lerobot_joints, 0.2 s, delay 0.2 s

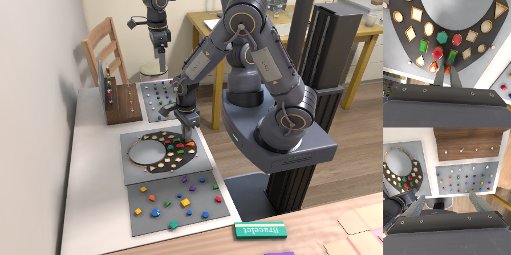R joints -12 12 6 98 -21 77 24, 409 -179 1033, 0 0 -100, 0 -100 0, 110. L joints -33 41 -3 116 -25 37 66, 358 26 821, -1 0 -100, 23 -97 0, 14. Torso joints 462. Camera 555 831 1497, -21 -77 -61, -97 26 0
{"right_j1.pos": -12.1, "right_j2.pos": 12.1, "right_j3.pos": 5.5, "right_j4.pos": 98.4, "right_j5.pos": -20.8, "right_j6.pos": 76.8, "right_j7.pos": 23.8, "right_grip.pos": 100, "left_j1.pos": -32.9, "left_j2.pos": 40.9, "left_j3.pos": -3.1, "left_j4.pos": 115.6, "left_j5.pos": -25.2, "left_j6.pos": 37.0, "left_j7.pos": 65.8, "left_grip.pos": 13, "t1.pos": 462.5}

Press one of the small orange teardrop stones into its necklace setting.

{"right_j1.pos": -12.2, "right_j2.pos": 12.0, "right_j3.pos": 5.6, "right_j4.pos": 98.5, "right_j5.pos": -20.8, "right_j6.pos": 76.8, "right_j7.pos": 23.8, "right_grip.pos": 100, "left_j1.pos": -33.0, "left_j2.pos": 40.3, "left_j3.pos": -3.1, "left_j4.pos": 115.7, "left_j5.pos": -25.2, "left_j6.pos": 37.3, "left_j7.pos": 65.9, "left_grip.pos": 26, "t1.pos": 463.2}
